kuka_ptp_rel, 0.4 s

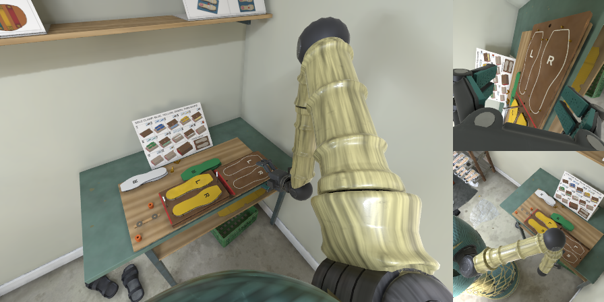R joints 119 27 -22 129 -40 77 87, 592 -455 146, 88 10 -47, -47 -4 -88, 112. Torso joints 790. Base. Camera 125 -37 844, 67 -32 -67, -43 -90 0

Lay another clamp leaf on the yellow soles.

PTP_REL {A1 -2.88, A2 2.13, A3 1.55, A4 -1.09, A5 -0.50, A6 4.37, A7 -2.13}
GRIP(72.0)
